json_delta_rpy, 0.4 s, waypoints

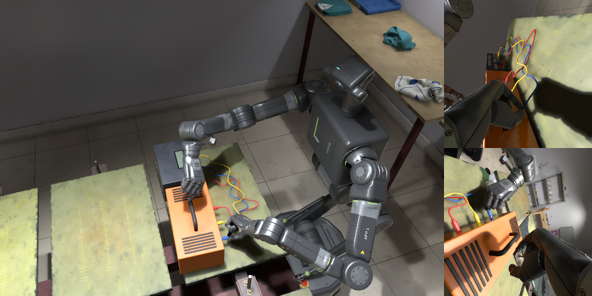R 628 80 206, 50 17 -85, -31 95 1, 17, tips 15 24 124, 15 70 126, 6 43 74, -10 40 66, -21 39 59. L 497 199 53, 60 0 -80, 0 100 0, 0, tips 15 -40 123, 16 -55 125, 6 -44 70, -10 -40 62, -21 -40 56. Base. Camera 712 876 1286, -17 -66 -73, -97 25 1

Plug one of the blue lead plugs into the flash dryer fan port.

{"right": {"position": {"x": 0.1, "y": -0.1, "z": -0.1}, "thumb": {"thumb_x": 0.2, "thumb_y": 0.1, "thumb_z": 0.0}, "index": {"index_x": 0.6, "index_y": 0.0, "index_z": 0.0}, "middle": {"middle_x": 0.6, "middle_y": 0.1, "middle_z": -0.4}, "ring": {"ring_x": 0.0, "ring_y": 0.0, "ring_z": -0.5}, "little": {"little_x": 0.3, "little_y": 0.1, "little_z": -0.1}}, "left": {"position": {"x": 0.9, "y": 1.0, "z": 0.8}, "grip": 0.01, "thumb": {"thumb_x": 0.2, "thumb_y": -0.8, "thumb_z": -0.2}, "index": {"index_x": 0.2, "index_y": 1.3, "index_z": -0.8}, "middle": {"middle_x": 0.0, "middle_y": 0.0, "middle_z": -1.4}, "ring": {"ring_x": 0.0, "ring_y": -1.0, "ring_z": -1.5}, "little": {"little_x": 0.0, "little_y": -1.0, "little_z": -0.5}}, "base": {"forward": 0.1, "left": 0.0, "turn_left": 0.0}}
